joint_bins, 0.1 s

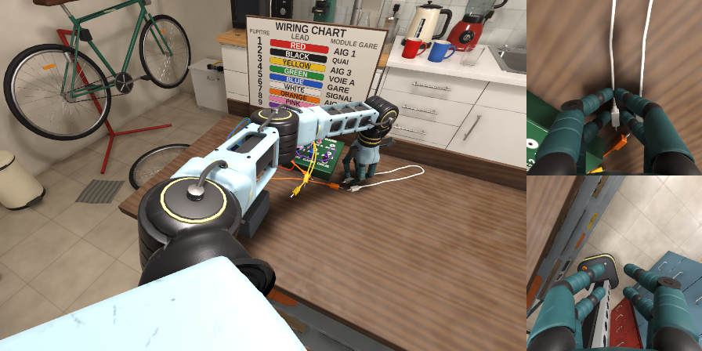R joints 116 72 -99 119 -76 99 -29, 395 -286 195, 0 0 -100, -23 -97 0, 25, tips 19 -20 131, 19 20 131, -19 20 131, -19 -20 131. L joints 73 50 -75 51 -100 85 -97, 566 453 16, 0 0 -100, -13 -99 0, 0, tips 18 6 132, 19 -9 132, -19 -12 131, -19 15 131. Torso joints 679. Base. Head 66 44. Camera 85 75 534, 29 66 -69, 92 -40 0

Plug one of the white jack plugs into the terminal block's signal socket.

128 128 128 128 128 128 128 56 128 128 128 128 128 128 128 128 128 128 128 128 128 128 128 128 128 128 129 0 128 128 128 128 130 128 128 128 128 128 128 128 128 128 128 128 128 128
